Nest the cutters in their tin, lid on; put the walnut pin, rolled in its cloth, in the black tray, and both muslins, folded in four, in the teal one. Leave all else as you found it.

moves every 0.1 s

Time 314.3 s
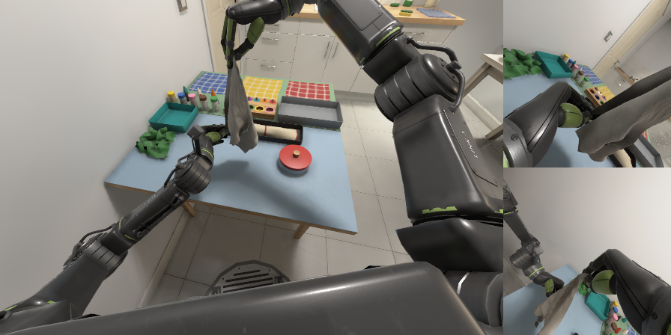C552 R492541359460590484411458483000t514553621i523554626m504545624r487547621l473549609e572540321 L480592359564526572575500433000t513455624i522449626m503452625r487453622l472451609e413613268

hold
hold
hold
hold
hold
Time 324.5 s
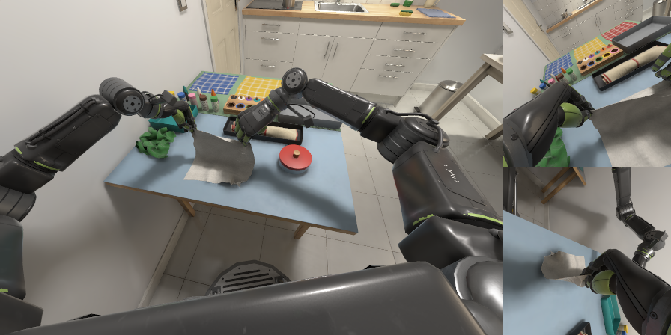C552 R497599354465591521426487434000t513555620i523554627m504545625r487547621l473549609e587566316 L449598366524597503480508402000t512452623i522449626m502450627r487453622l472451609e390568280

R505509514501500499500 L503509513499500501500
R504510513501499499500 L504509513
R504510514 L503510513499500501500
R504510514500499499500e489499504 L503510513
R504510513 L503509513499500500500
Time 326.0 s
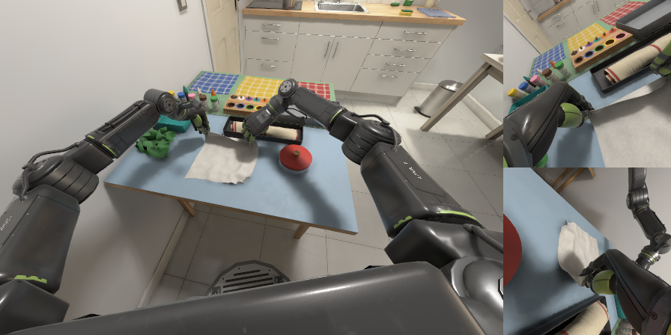C552 R502618375468592521428491431000t513555620i523554627m504545625r487547621l473549609e570570320 L454618386521598496480500402000t512452623i522449626m502450627r487453622l472451609e408573294

R501504502 L501503502
R501502501500500499500 L500502501
hold
L500499499
hold
hold
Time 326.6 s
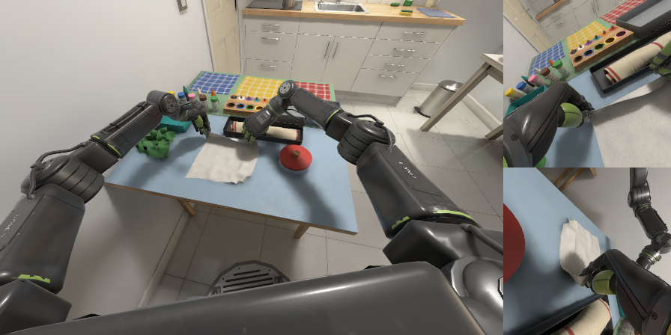C552 R498618376468593521428491432000t513555620i523554627m504545625r487547621l473549609e563569320 L450618387520598496479500402000t512452623i522449626m502450627r487453622l472451609e405572295

R501498497 L500498498
R500497496501499500500 L499497497501500500500
R499496495502498499500 L499495495
R499494494502498499500 L498494493501500500500
R499492492502497499500 L498492491502500499500
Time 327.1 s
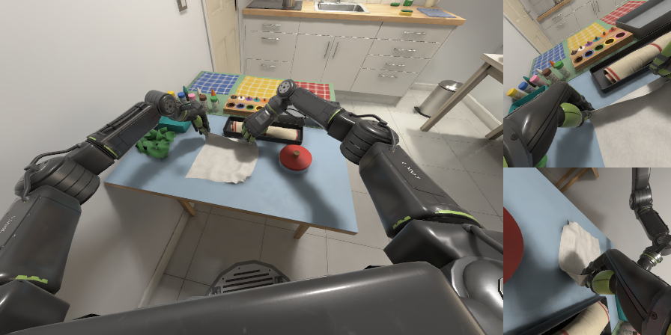C552 R502618375469592522429493430000t513555620i523554626m504545625r487547621l473549609e569570320 L453618385520598497480501402000t512452623i522449626m502450627r487453622l472451609e407573293

R499492490502496499500 L498492490503501499500
R498491489503496499500 L498491488503501499500
R497491488503495499500 L497491486503501499500
R497493486503495499500 L497493486503501499500
R497495486503495499500 L497495486503501499500
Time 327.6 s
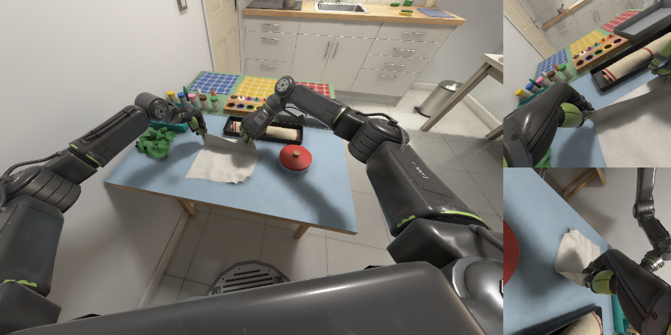C552 R500614369469592525435498424000t513555620i523554626m504545625r487547621l473549609e574569320 L452614379522597503478508403000t512452623i522449626m502450627r487453622l472451609e400574288

R498496486503495499500e507495499 L497496485503501500500
R497497485503495498500 L497497484503500499500
R497497485503495498500 L497498484503501499500
R497498484503495499500 L497498484503501499500
R497498484504494499500 L497498484503501499500
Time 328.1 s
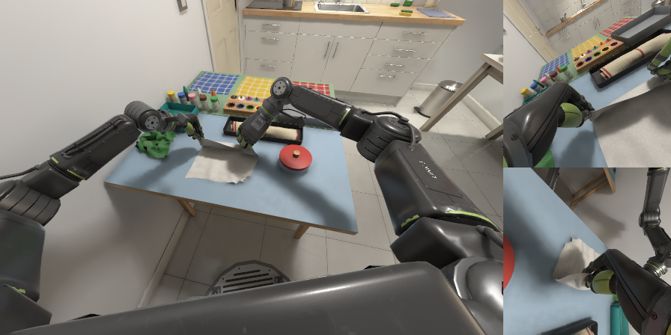C552 R494612362469591527442505418000t513556620i523553626m504545625r487547621l473549609e573566318 L446611372524597508477514404000t512452623i522449626m502450627r487453622l472451609e388574281

R498498484504494499500 L497498484503501499500
R498498485503495499500 L497499484503501499500
R498499485503495499500 L497498484503501499500e488498486
R498500485503495499500 L497499484503501499500
R498500485503495499500 L497501485503500499500
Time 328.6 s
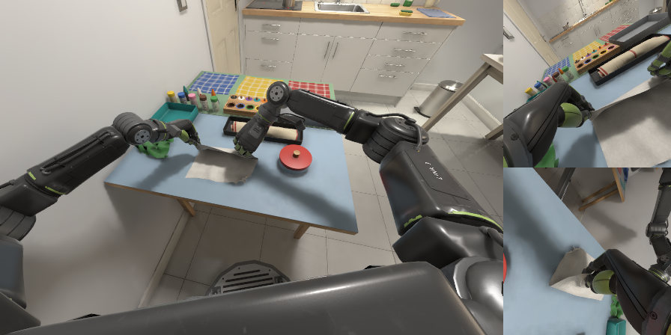C552 R493611354468590530451512413000t513556619i523553626m504546625r487547621l473549609e576566318 L445611363526596514476520405000t512452623i522449626m502450627r487453622l472451609e381574272

R498502485503495498500 L497503485503500500500
R498503485503495498500 L497503485504501500500
R498503485503495499500 L497505484504501499500
R498504485503495499500t507525483 L497505485503501499500
R498505485503495499500 L497506486503501499500
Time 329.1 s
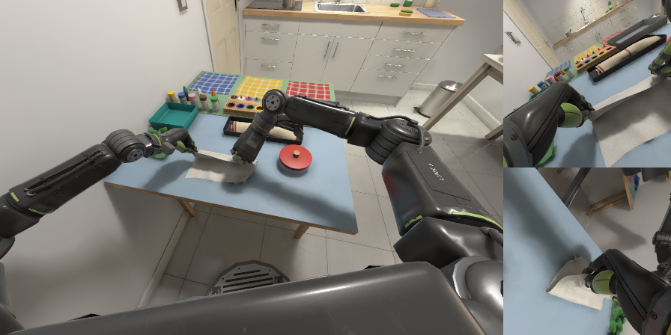C552 R491613346468589533460519410000t513556619i523553626m503546625r487547621l473549609e578566317 L443614356527594519475526407000t512452623i522450626m502450627r487453622l472451609e376576264

R498505486503495499500e501498500 L497506486503501499500
R498506487503495499500 L498506486503501499500
R498505487504494498500i496475488 L498506487504501499500
R499506486504494498500 L498508487504501499500
R499506487503495499500 L498508487503500499500
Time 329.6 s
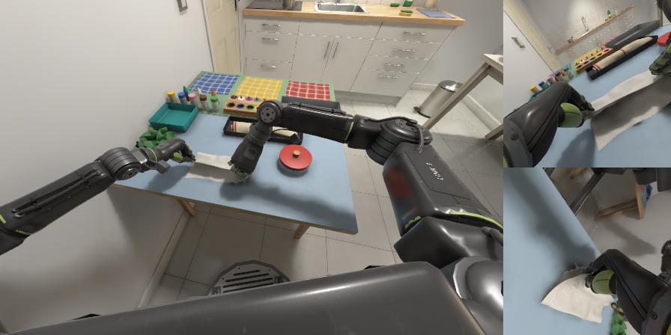C552 R490617339467587535470526408000t513556619i523553626m503546625r487547621l473549609e578566317 L441618349529592525474533409000t512452623i522450626m502450627r487453622l472451609e373578256

R499507489503496499500 L498507489502500500500
R499506491502496499500 L498506491502501500500
R499505492502497499500 L498505493502501499500
R500504493502498499500 L499504494502500499500
R501502495501498500500 L500503495502500500500
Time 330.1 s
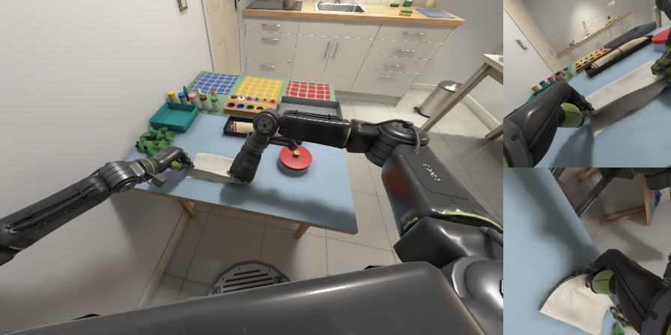C552 R489621335466587537476530408000t513557619i523553626m503546625r487547621l473549609e577567317 L440621345531591528473536411000t512452623i522450626m502449627r487453622l472451609e372579250

R501501497 L501502496
R501500498500499500500
R501499499
hold
hold
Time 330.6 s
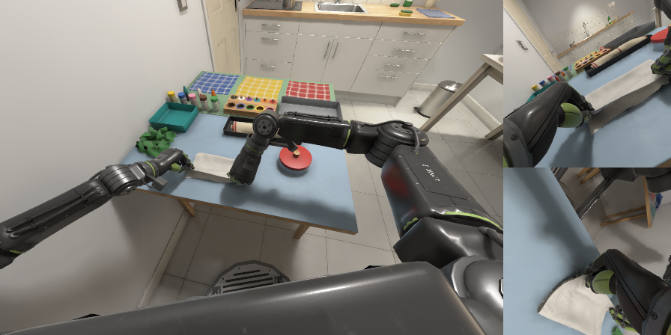C552 R489621334466586537478530407000t513557619i523553626m503546625r487547621l473549609e577568317 L440622344530591529473537411000t512452623i522450626m502449627r487453622l472451609e372579250

R501499498501500500500t507524484i496476488m502490494r500501500l500501500 L500499496t508468481i497522489l500500501
R500499497t505510493i497487493m501499497r499508502l498507502 L499499494t506481490i498511495m502505496r499492501l498493502
Rt503482503i500509500m500520503r499518502l497517502 Lt504510500i499489500m501487499r499483501l497483502
R501499499t503466506i499521500m500527502r500527501l500528500 L500498498t503530502i499477501m500479499r498471500l500471500
Rt503456506i500523500m501531501r501519499l501521499 Lt504536502i499473499m501475499r501479500
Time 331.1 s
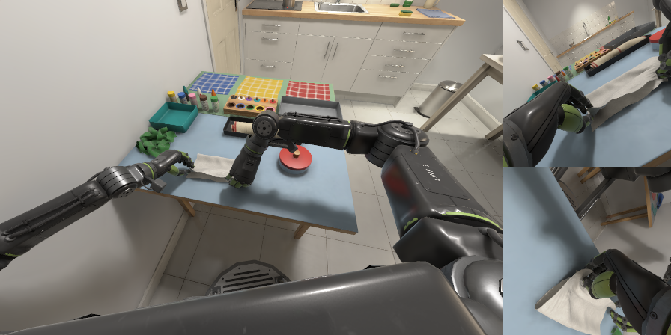C552 R489621334466586537478531408012t515539622i523566626m503565626r486568623l471571611e577568317 L440622342530591529473537411019t514468624i521434626m503434626r486431622l470429611e371579248

Rt502457504i497521498m501518499 Lt502528501i500479499m502482499r502489499
Rt500483500i498510499m501509499r501507499l501507499 Lt500511500i500491499m502491500r502494499l502494499
Rt499497500i499503500m500503500 Lt500501500i500498500m501498500
Rt499504501
Li500501500
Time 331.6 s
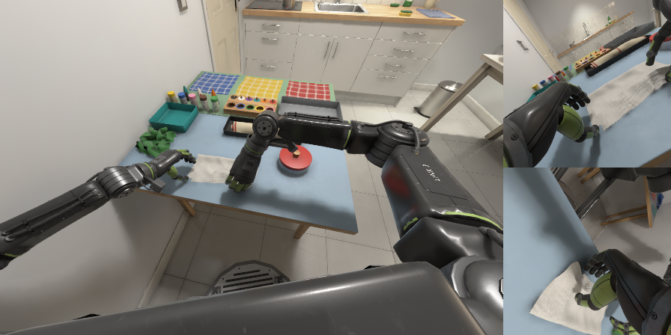C552 R489621334466586537478531408050t515514624i521579625m504579625r488578622l472581609e578568317 L440622342530591529473537411049t515485624i521421625m504421625r488422621l473419610e371579248

hold
hold
R500498497500501500500 L500499498
R500498495499502500500 L500498496500501500500
R500496493499502500500 L499497494499501501500
R500495491499503500500 L498496492499502501500
